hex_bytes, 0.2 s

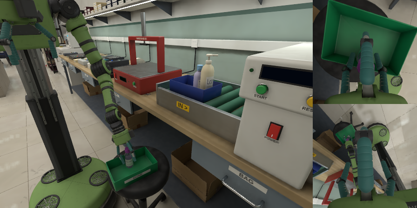R -335 63 430, 0 100 0, -79 0 -61, 102. L -146 581 609, 35 87 -36, -32 -25 -91, 64. Camera 1205, -1 42 91, 100 3 0

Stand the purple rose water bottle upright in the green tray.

8008008008008008000018017F88048008008005B5
